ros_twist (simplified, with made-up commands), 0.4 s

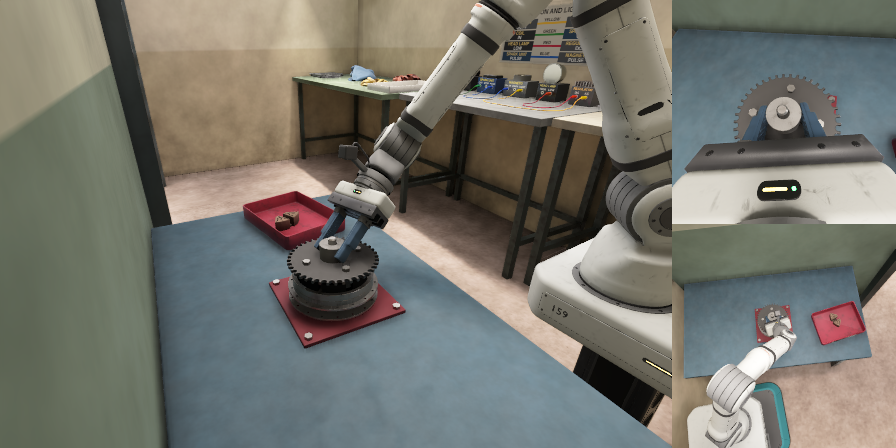R 516 -271 105, 73 17 -66, 18 -98 -4, 45. Camera 790 213 425, -45 -78 -44, -86 51 -1

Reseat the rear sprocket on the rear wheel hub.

twist: {linear: {x: 0.001, y: 0.003, z: 0.012}, angular: {x: -0.08, y: -0.08, z: -0.01}}
gripper: {position: 0.059}
